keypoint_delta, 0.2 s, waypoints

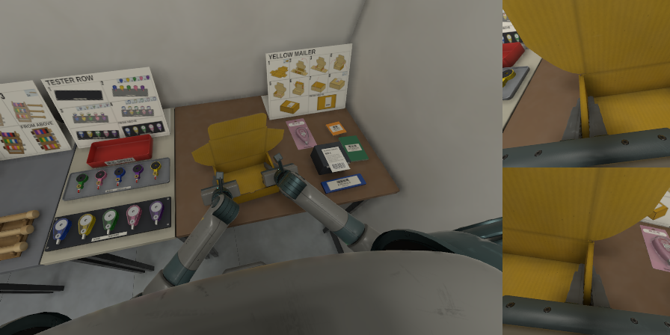R 73 743 476, -23 65 72, 95 -1 31, 9. L -141 739 407, -24 62 75, 95 -1 31, 10. Base. Head -12 58. Camera 763, 0 85 53, 100 0 0

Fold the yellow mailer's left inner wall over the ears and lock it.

R501509497502493507493493504 L500517491515483518476482506 B500500500
